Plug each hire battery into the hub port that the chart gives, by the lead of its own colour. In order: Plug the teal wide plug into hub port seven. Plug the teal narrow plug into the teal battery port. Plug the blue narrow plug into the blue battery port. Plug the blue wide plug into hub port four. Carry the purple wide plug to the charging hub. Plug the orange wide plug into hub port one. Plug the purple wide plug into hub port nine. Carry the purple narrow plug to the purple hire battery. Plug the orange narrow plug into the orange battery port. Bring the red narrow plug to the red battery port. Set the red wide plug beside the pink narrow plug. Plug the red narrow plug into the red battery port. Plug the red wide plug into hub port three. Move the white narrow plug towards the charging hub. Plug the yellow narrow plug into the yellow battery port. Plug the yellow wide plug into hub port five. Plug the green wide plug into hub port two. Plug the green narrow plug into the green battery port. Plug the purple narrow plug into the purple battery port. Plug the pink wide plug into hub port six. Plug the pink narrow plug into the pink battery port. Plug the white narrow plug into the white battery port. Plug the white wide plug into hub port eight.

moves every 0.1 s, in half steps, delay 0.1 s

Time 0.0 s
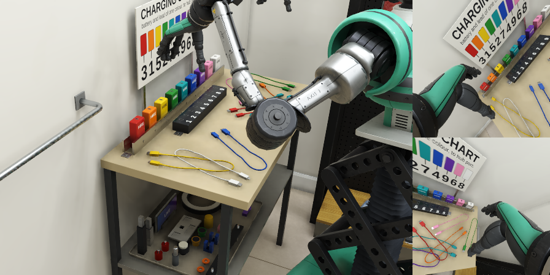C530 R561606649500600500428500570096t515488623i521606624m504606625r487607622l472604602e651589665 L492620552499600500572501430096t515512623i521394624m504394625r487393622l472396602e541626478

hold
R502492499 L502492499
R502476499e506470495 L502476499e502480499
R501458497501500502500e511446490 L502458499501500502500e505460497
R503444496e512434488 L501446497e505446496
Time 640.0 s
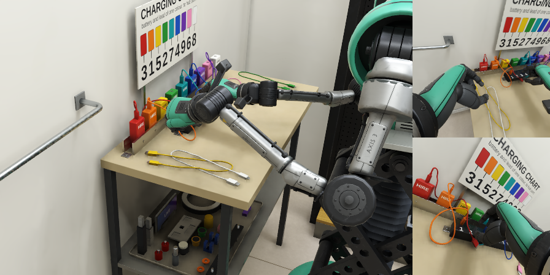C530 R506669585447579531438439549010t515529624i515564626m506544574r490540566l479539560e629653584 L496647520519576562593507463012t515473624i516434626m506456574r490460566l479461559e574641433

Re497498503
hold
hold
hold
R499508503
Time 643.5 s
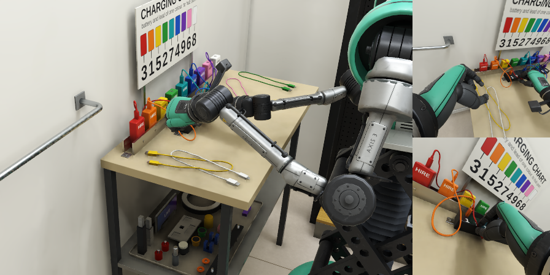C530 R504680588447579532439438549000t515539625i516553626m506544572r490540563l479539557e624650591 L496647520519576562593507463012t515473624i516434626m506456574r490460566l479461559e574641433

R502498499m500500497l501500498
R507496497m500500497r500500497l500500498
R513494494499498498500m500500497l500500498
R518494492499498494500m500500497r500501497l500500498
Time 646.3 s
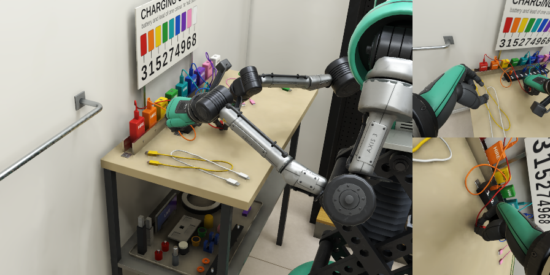C530 R522685583520591536406507534000t519539625i523551626m506545563r490543556l478542551e612645593 L496647520519576562593507463012t515473624i516434626m506456574r490460566l479461559e574641433

hold
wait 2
Rt498517494
Rt497510496i496491496m500500503r500499502l500499501
Rt497497499i495504499m500499506r500499504l501498505
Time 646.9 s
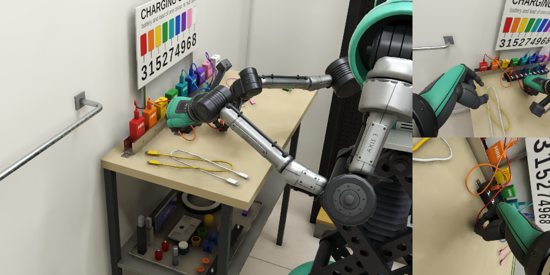C530 R521685583519591536406506534000t519539625i522550626m506545563r490543556l478542551e612645593 L496647520519576562593507463012t515473624i516434626m506456574r490460566l479461559e574641433

Rt497488500i495515500m500499510r500498508l500499506
Rt500487500i497518500m500499508r500499505l501498507
Rt500489500i497518500m500500505
Rt500496500i497515500m500500502r500500502
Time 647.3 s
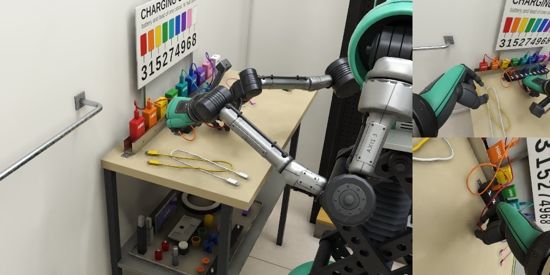C530 R521686583520591535406507534006t515530624i517559624m506543572r490540563l478540557e612645593 L496647519519576562593507463012t515473624i516434626m506456574r490460566l479461559e574641433

Ri498510500
Rr500500502
Ri499503501r500500502
Ri499501501
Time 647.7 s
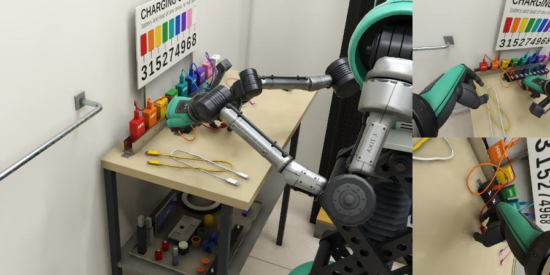C530 R522686583520591536406507534017t515526624i514572624m506543574r490540564l479539559e612645593 L496647520519576562593507463012t515473624i516434626m506456574r490460566l479461559e574641433

R500496500i500500501
R499490498i500499501
R496480495i500497501
R495472493502502499500i501495500
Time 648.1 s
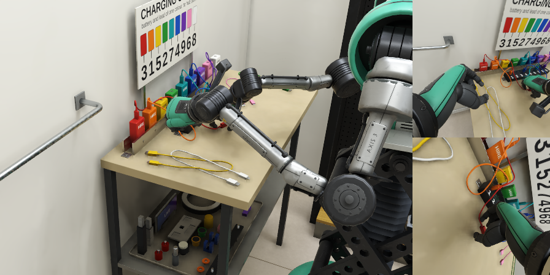C530 R522685583520591536406507534017t515526624i514573625m506543574r490540566l479539559e612645593 L496647520519576562593507463012t515473624i516434626m506456574r490460566l479461559e574641433

R497470497510506498500
R501476502518510496500
R504482509525514493500i500498500
R506484513529516492500
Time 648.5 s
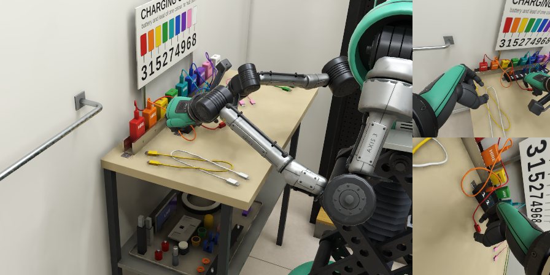C530 R521680583522589541408506538015t515526624i515568626m506543574r490540566l479539559e608644591 L496647520519576562593507463012t515473624i516434626m506456574r490460566l479461559e574641433

R506486513531516491500
R506486513529516492500
R505488511525512491500
R503490507517508495500
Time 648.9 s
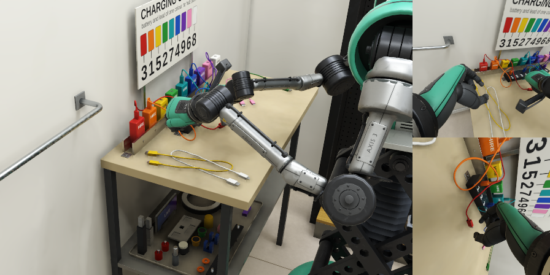C530 R523676586533577555413502550015t515526624i515567626m506543574r490540566l479539559e602641588 L496647520519576562593507463012t515473624i516434626m506456574r490460566l479461559e574641433

hold
R501498502502502499500
hold
hold
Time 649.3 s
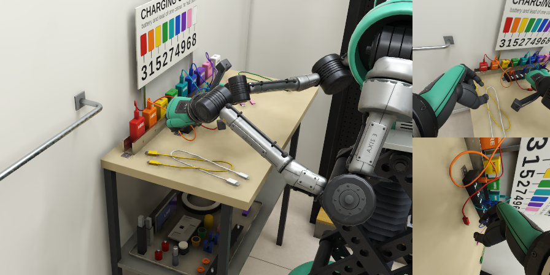C530 R523675587537571559415500553015t515526624i515567626m506543574r490540566l479539559e600640586 L496647520519576562593507463012t515473624i516434626m506456574r490460566l479461559e574641433

hold
R498502501504504498500t500501500i500498500
R495502502507510497500t500505499i500494499
R487502506514518496500t500502500i500497500
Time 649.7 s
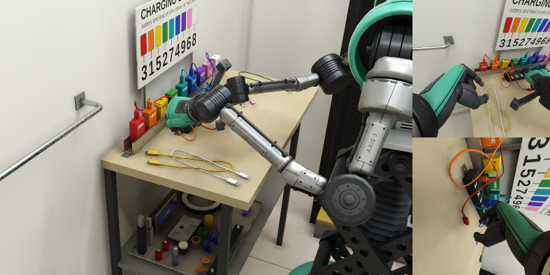C530 R523675587540570560417500555014t515526624i515566626m506543574r490540566l479539559e600640586 L496647520519576562593507463012t515473624i516434626m506456574r490460566l479461559e574641433

R484504507517522495500t500503500i500496499e454468470
R487504506515520495500t501508499i501492498m500500498r500500498l500501498e456466476
R491500504510514498500t500501500i500499500m500500501r500500501l500501500e469474483
R496500502i500504501m500500501r500500501l500500501
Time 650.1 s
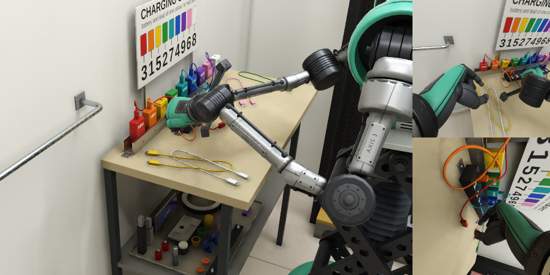C530 R521675589550562560425496566004t516533624i516559624m506543573r490540565l479539558e591634580 L496647519519576562593507463012t515473624i516434626m506456574r490460566l479461559e574641433

R499500503502502499500r500500501
hold
hold
Ri499500500
hold
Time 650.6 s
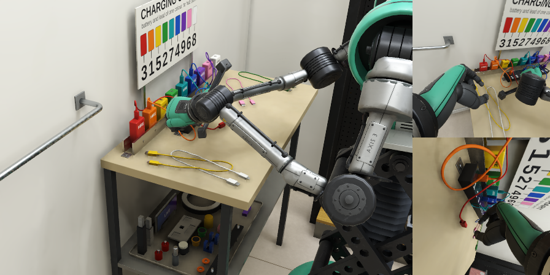C530 R520675589552561560426496568009t515530624i515564626m506543575r490540566l479539560e589632579 L496647520519576562593507463012t515473624i516434626m506456574r490460566l479461559e574641433

hold
R502508499
R502518499e497496499
R501530497498500501500e494492501
R500534500e492492497
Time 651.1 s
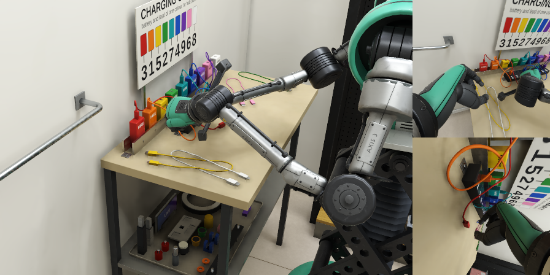C530 R521678589552561560426496567009t515530624i515564626m506543575r490540566l479539560e589632578 L496647520519576562593507463012t515473624i516434626m506456574r490460566l479461559e574641433

R500534500e493494494
R500526500e493496494
R500518500e494496496
R500514500e495496498
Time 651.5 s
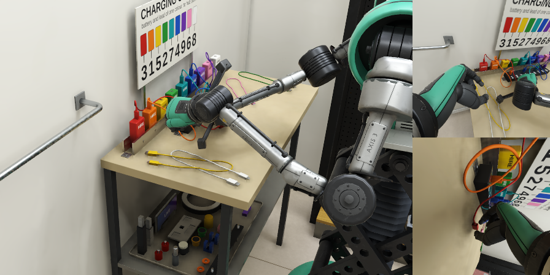C530 R521684589552561560426496568009t515530624i515564626m506543575r490540566l479539560e588631578 L496647520519576562593507463012t515473624i516434626m506456574r490460566l479461559e574641433

R500510500e496496500
R500506500e496496500
R500504500e497498499
Re498498501
